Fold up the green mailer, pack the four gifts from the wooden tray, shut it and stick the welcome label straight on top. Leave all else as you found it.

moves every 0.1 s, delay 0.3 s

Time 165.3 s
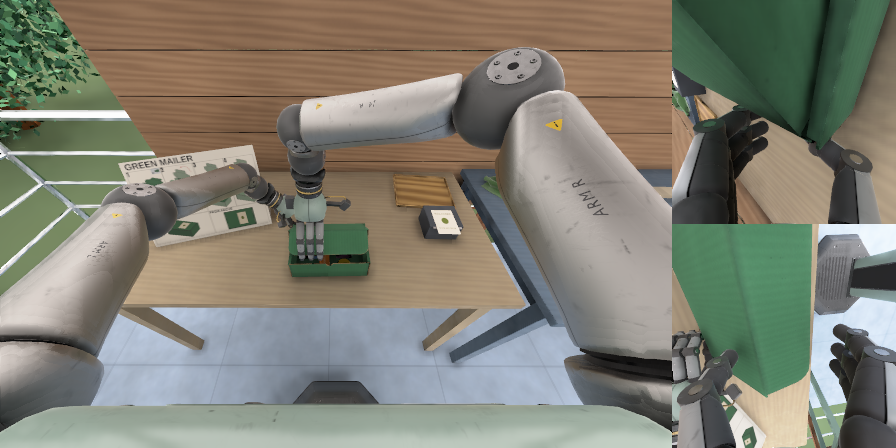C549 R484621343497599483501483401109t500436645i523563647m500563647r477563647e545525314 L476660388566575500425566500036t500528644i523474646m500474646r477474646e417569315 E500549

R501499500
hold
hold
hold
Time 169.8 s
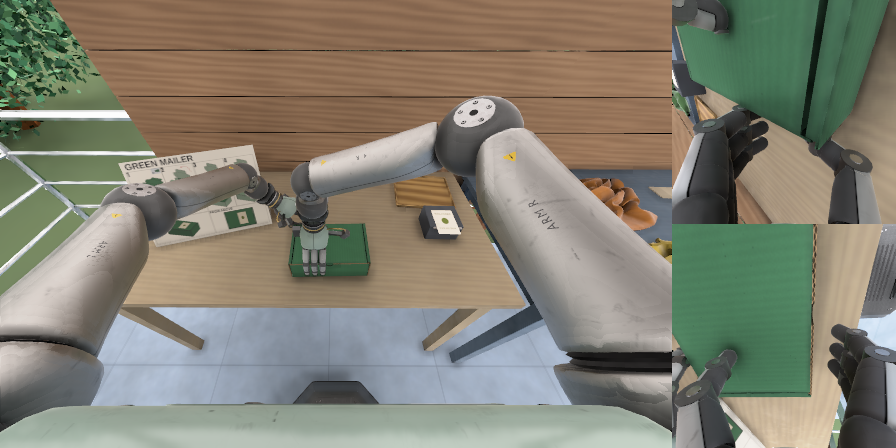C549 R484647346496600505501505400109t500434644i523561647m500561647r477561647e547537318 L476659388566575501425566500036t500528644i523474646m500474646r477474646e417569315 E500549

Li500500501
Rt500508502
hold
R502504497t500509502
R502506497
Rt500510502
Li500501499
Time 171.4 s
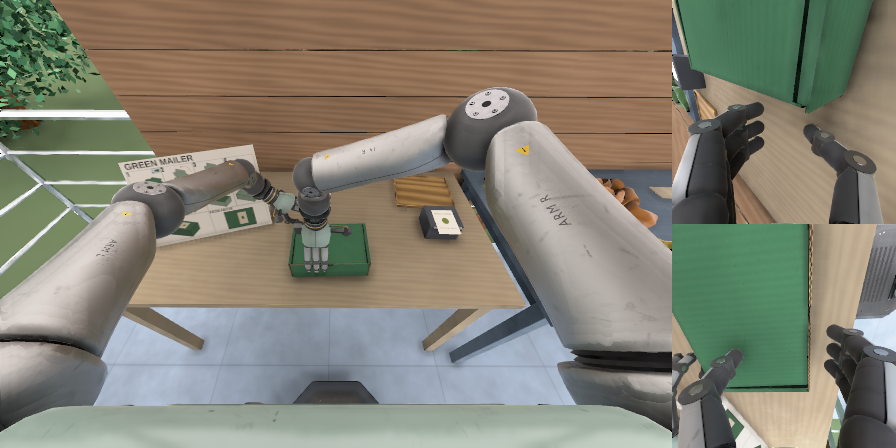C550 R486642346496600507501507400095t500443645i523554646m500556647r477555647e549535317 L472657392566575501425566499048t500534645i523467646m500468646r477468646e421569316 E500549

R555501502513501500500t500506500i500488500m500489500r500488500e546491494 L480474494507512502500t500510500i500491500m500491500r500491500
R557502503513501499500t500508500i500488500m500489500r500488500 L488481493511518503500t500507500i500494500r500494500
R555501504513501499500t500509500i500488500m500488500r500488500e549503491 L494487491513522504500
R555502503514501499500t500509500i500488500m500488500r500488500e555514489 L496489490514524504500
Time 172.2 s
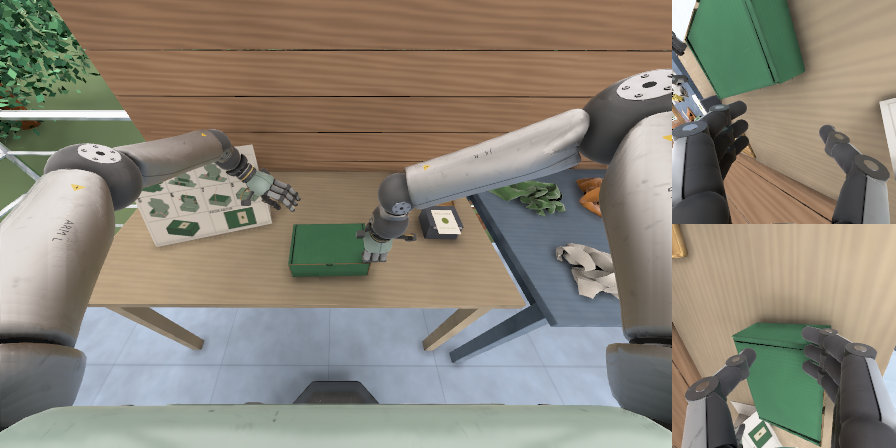C549 R530640350499591542499542409053t500459645i523527647m500530647r477527647e587529311 L456638391560580495430555545084t500551645i523450647m500450647r477450647e412551315 E500549

R554502503514500499500t500513500e563534449 L496490489515525504500e502490499
R555502503514501500500t500503499m500496499e560535438 L497490490515525504500e501490500
R555502503513501500500t500511496i500494498m500493498r500494498e551531431 L496491490515525504500e498492499
R555503503514501499500t500503500i500499500m500499500r500499500e541528430 L496491489516525504500e495492496
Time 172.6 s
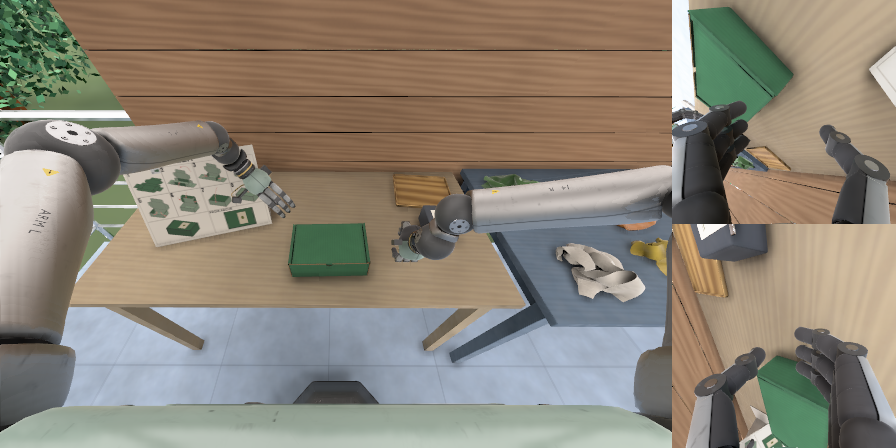C549 R554641352500580560499560420032t500471645i523520647m500521647r477520647e615542298 L454634387552585492452537579084t500552645i523450647m500450647r477450647e410542314 E500549

R554502504514501499500t500504499i500499500m500499500r500498500e528520437 L496490489516525504500e492491494
R553501504514501500500t500511497i500495499m500496499r500495499e518514449 L495491489515525505500e493493495
R547500504513500500500t500501500i500502500m500502500r500502500 L495491490515526505500e491492494
R536500504511499500500t500499501 L496492491514524504500e491490493
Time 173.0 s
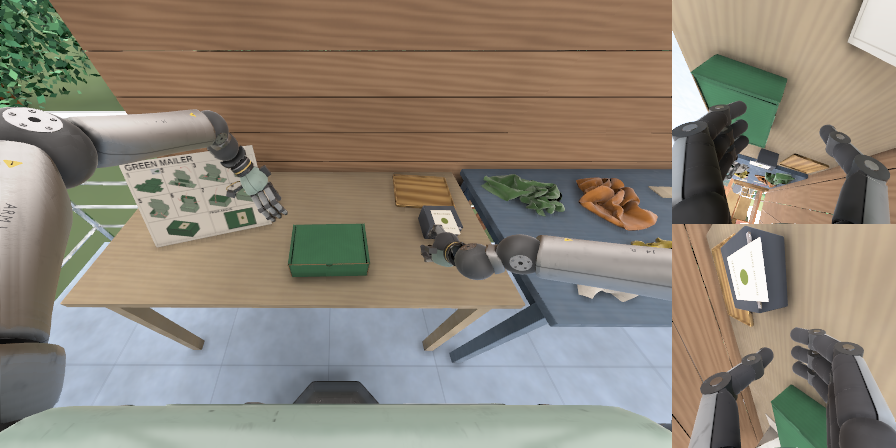C549 R575643354502569572498573431020t500478644i523516646m500516646r477516646e637556269 L452631383545589495480516597084t500552645i523450647m500450647r477450647e406538312 E500549

R519500502507499500500i500504501 L497494494509515502500e495494496
R505499500503500500500
hold
hold
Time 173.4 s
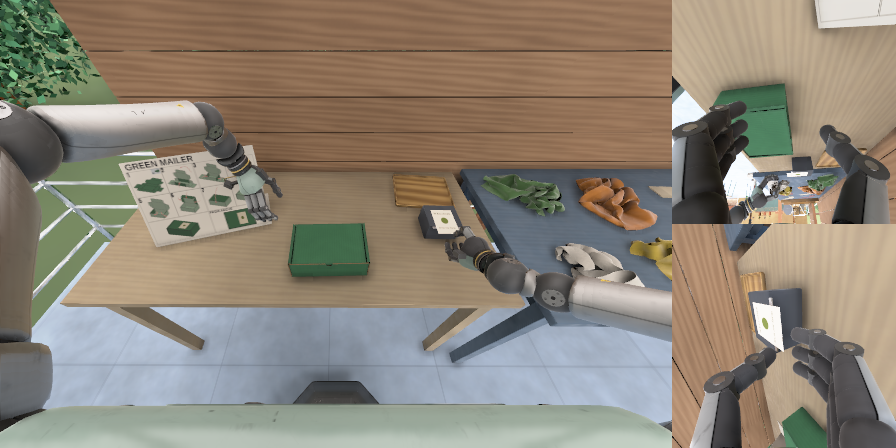C549 R597643357503554584498584446019t500481644i523518646m500517646r477518646e643559252 L450627380538593500520492598084t500552645i523450647m500450647r477450647e401533309 E500549

hold
hold
R498499499
L498499499
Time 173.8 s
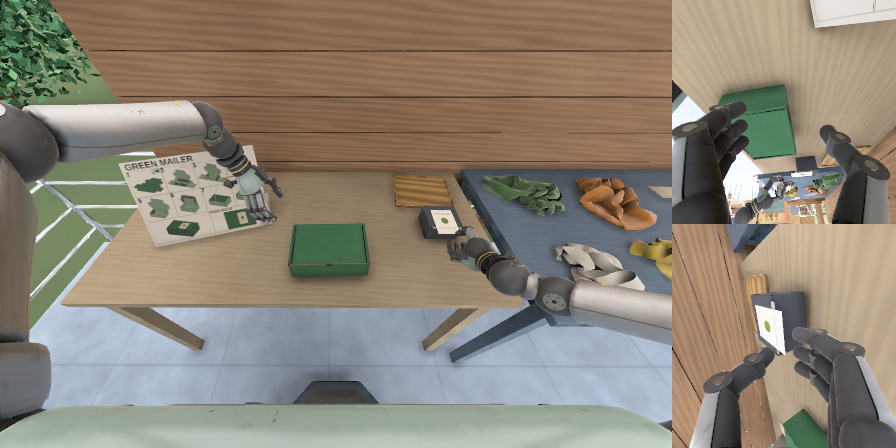C549 R597643357503553585498585447021t500480644i523519646m500518646r477519646e643560251 L450627379537593500521491597084t500552645i523450647m500450647r477450647e400533308 E500549

R498498499
hold
hold
hold
R500504510
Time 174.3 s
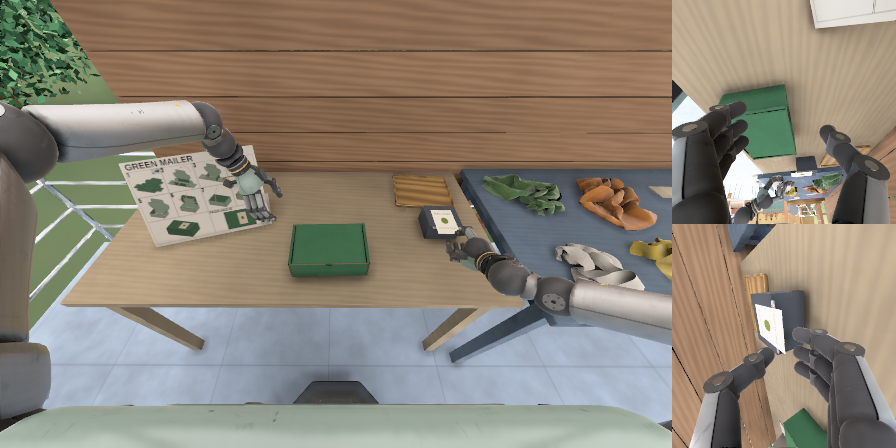C549 R597643357503553585498585447021t500480644i523519646m500518646r477519646e643560251 L450627379537593500521491597084t500552645i523450647m500450647r477450647e400533308 E500549

R500509521501499500500
R500509522
R500507519501500500500
R500505515
R500504511
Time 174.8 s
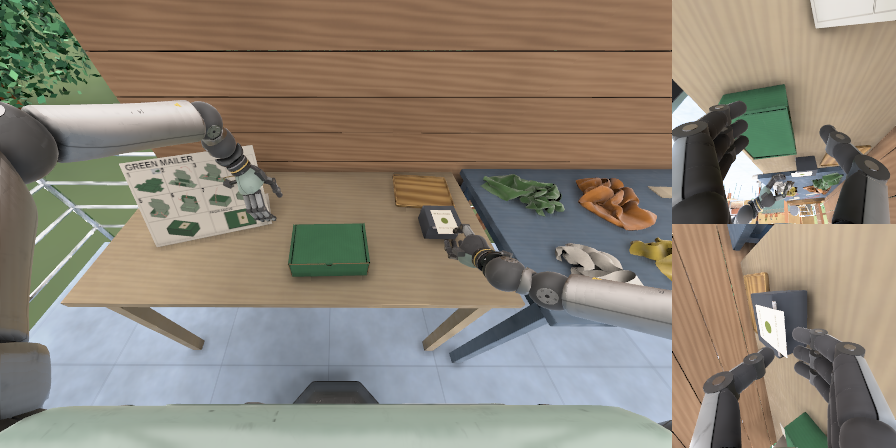C549 R597645361502552585498585448021t500480644i523519646m500518646r477519646e642561256 L450626380537593500521491597084t500552645i523450647m500450647r477450647e400533309 E500549

R500501506
hold
hold
hold
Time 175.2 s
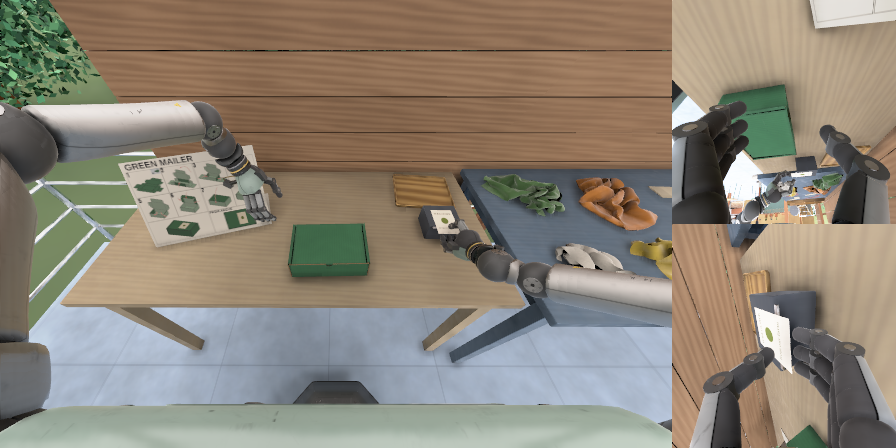C549 R597648369502552586498586448021t500480644i523519646m500518646r477519646e640562262 L450627379537593500521491597084t500552645i523450647m500450647r477450647e400533308 E500549

hold
hold
R500499499
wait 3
Rt500502500i500497500m500497500r500497500
Rt500504500i500495500m500496500r500496500
Rm500496500
Rt500504500i500495500m500496500r500496500
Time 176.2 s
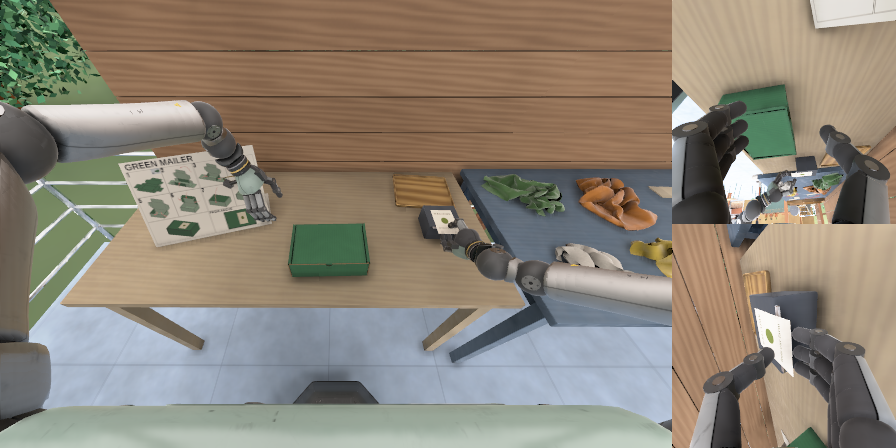C549 R597648369502552585498586448021t500480644i523519646m500518646r477519646e639562262 L450627379537593500521491597084t500552645i523450647m500450647r477450647e400533308 E500549

Rt500504500i500495500m500496500r500496500
Rt500504500i500495500m500496500r500496500
Rt500504500i500495500m500496500r500496500
Rt500504500i500495500m500496500r500496500
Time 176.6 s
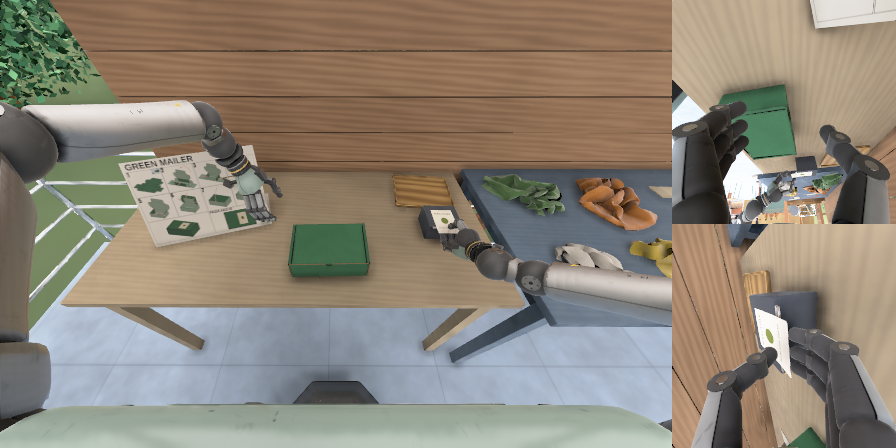C549 R597648369502552585498586448012t500484644i523513647m500514646r477514646e639562262 L450627379537593500521491597084t500552645i523450647m500450647r477450647e400533308 E500549

Rt500504500i500495500m500496500r500496500
Rt500504500i500496500m500496500r500496500
Rt500504500m500495500r500496500
Rt500504500r500496500
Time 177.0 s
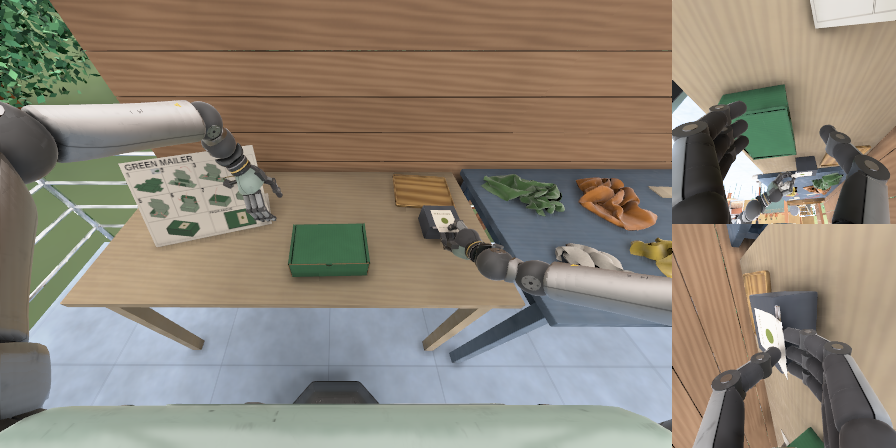C549 R597648369502552585498586448004t500488644i523508647m500509646r477510646e639562262 L450627379537593500521491597084t500552645i523450647m500450647r477450647e400533308 E500549

Rt500501499i500499499m500499499r500499499
Rt500507496i500496498m500496497r500498498
Rt500512494i500493497m500493496r500495497
Rt500513493i500493497m500492496
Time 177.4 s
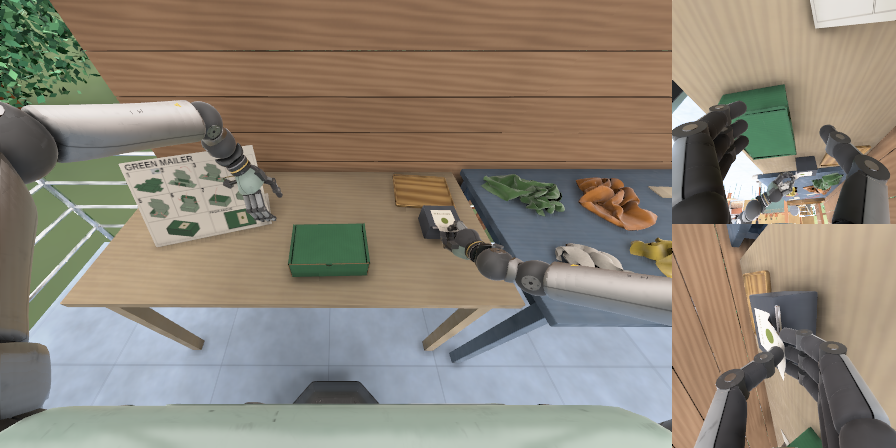C549 R597648369502552585498586448000t500491645i523505647m500507647r477505646e639562262 L450627379537593500521491597084t500552645i523450647m500450647r477450647e400533308 E500549

Rm500491496r500496498
R500497496t500510495m500489496r500497499
R499495494
R499493490t500508496m500488495
